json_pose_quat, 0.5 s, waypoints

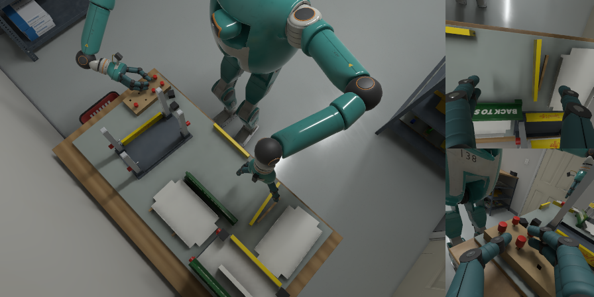R 469 -135 59, -48 83 -28, 74 55 38, 26, tips 0 -22 146, 12 21 146, -12 21 147. L 483 464 123, 10 10 -99, -4 99 10, 126, tips 0 75 146, 12 -74 146, -12 -74 147. Base. Camera 736 526 1092, -25 -23 -94, -70 72 1
{"right": {"position": [0.469, -0.135, 0.059], "rotation": [0.449, -0.252, -0.758, -0.400], "gripper": 0.026, "thumb": [0.000, -0.022, 0.146], "index": [0.012, 0.021, 0.146], "middle": [-0.012, 0.021, 0.147]}, "left": {"position": [0.483, 0.464, 0.123], "rotation": [0.049, -0.019, 0.997, 0.052], "gripper": 0.126, "thumb": [0.000, 0.075, 0.146], "index": [0.012, -0.074, 0.146], "middle": [-0.012, -0.074, 0.147]}, "base": [0.000, 0.000, 0.000]}

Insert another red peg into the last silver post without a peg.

{"right": {"rotation": [0.454, -0.255, -0.755, -0.399], "gripper": 0.014, "thumb": [0.000, -0.017, 0.146], "index": [0.012, 0.015, 0.147], "middle": [-0.012, 0.015, 0.147]}, "left": {"position": [0.483, 0.464, 0.122], "gripper": 0.125, "middle": [-0.012, -0.074, 0.146]}}
